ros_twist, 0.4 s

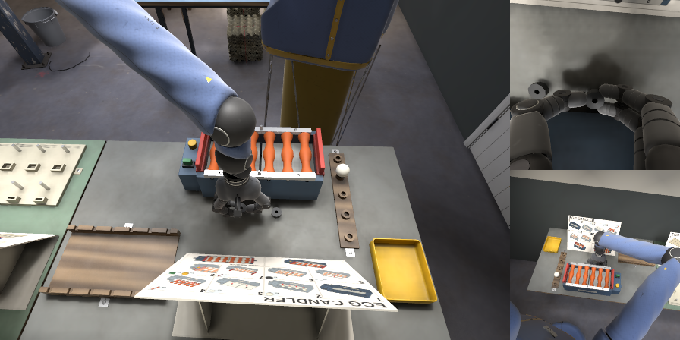R 704 -55 846, -1 0 -100, 30 -95 0, 16, tips 0 -23 158, 15 15 160, -15 15 160. Base. Camera 1013 112 1570, -52 -20 -83, -34 94 -2

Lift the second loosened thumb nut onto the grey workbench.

twist: {linear: {x: -0.001, y: 0.000, z: -0.045}, angular: {x: 0.00, y: 0.00, z: 0.00}}
gripper: {position: 0.001}
thumb: {thumb_x: 0.000, thumb_y: -0.009, thumb_z: 0.007}
index: {index_x: 0.000, index_y: 0.007, index_z: 0.003}
middle: {middle_x: 0.000, middle_y: 0.005, middle_z: 0.003}
cmd_vel: {linear: {x: 0.000, y: 0.000}, angular: {z: 0.000}}
